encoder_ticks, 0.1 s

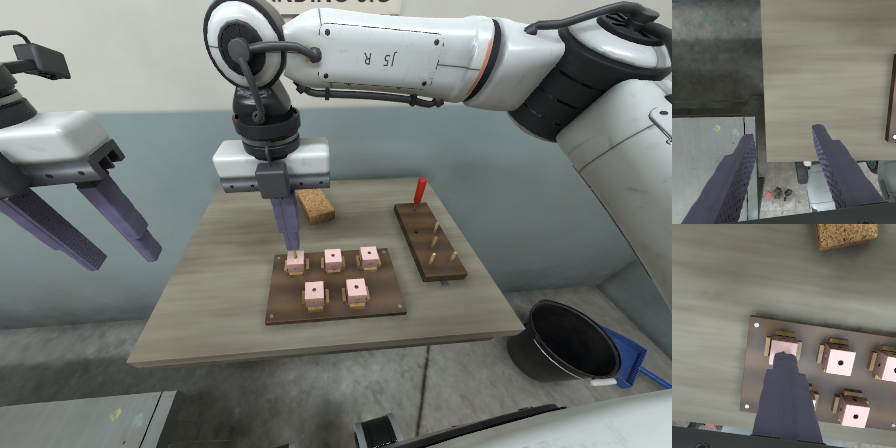R joints 108 12 -89 92 -72 94 -92, 412 2 87, 0 0 -100, -13 -99 0, 0. L joints 113 50 -85 110 113 -106 63, 389 219 137, 0 0 -100, 0 -100 0, 57. Torso joints 196. Base. Head -12 44. Camera 151 -17 369, 70 -15 -69, -21 -98 0
3282,2190,1034,3093,1229,3122,998,0,3338,2621,1079,3300,3330,845,2770,57,196,0,0,2048,1911,2549

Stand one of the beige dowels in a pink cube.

3297,2222,1049,3114,1244,3142,993,15,3339,2620,1079,3299,3331,844,2770,57,196,0,0,2048,1911,2548
